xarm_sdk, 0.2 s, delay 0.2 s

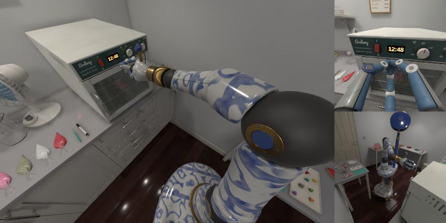R 426 485 409, 26 96 -4, 83 -25 -49, 0, tips 0 -6 147, 5 6 147, -8 5 147. Base. Head 15 50. Camera 14 171 667, 61 17 -77, 26 -97 0
arm.set_servo_cartesian([426.2, 484.9, 409.3, -95.2, -60.4, -10.6])
arm.set_gripper_position(0)
arm.move_thumb(0.0, -6.3, 146.9)
arm.move_index(5.4, 5.6, 146.9)
arm.move_middle(-7.6, 4.5, 146.9)
base.move(0.0, 0.0, 0.0)
head.move(15.1, 50.5)

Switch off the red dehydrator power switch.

arm.set_servo_cartesian([398.4, 546.6, 405.7, -88.2, -60.0, -18.5])
arm.move_thumb(0.0, -2.3, 144.7)
arm.move_index(1.5, 3.4, 144.9)
arm.move_middle(-3.4, 2.2, 143.9)
base.move(0.0, 0.2, 0.0)
